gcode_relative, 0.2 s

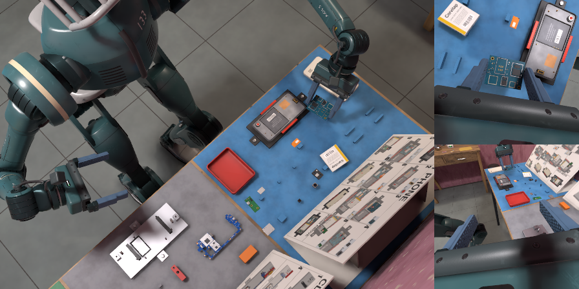R 287 -232 201, 34 88 -32, 94 -30 18, 110. L 506 297 53, 6 -50 -86, -100 -8 -2, 63. Base. Camera 791 -321 1400, -29 24 -93, 73 68 -5

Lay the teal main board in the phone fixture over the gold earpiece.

T2 G91 G1 X-36.2 Y-24.7 Z0.3 A-1.8 B0.3 C-4.2 S60.8
